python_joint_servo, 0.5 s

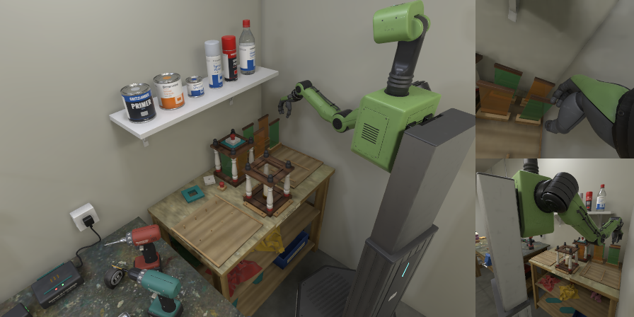R joints 49 -1 62 -70 5, 740 -143 288, 5 7 -100, 100 -7 5, 38, tips 15 20 124, 24 74 125, 6 73 125, -10 40 66. Torso joints 826. Base. Camera -419 836 1067, 71 -40 -58, -52 -85 -5
arm.servo_j([0.850, -0.013, 1.079, -1.228, 0.093])
arm.gripper.move(0.038)
arm.move_thumb(0.015, 0.020, 0.124)
arm.move_index(0.024, 0.074, 0.125)
arm.move_middle(0.006, 0.073, 0.125)
arm.move_ring(-0.010, 0.040, 0.066)
torso.move(0.826)
base.move(0.000, 0.000, 0.000)

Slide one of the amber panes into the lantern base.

arm.servo_j([0.856, -0.016, 1.061, -1.218, 0.093])
arm.move_thumb(0.015, 0.021, 0.125)
arm.move_index(0.025, 0.073, 0.125)
arm.move_ring(-0.010, 0.041, 0.065)
base.move(0.026, 0.000, 0.033)
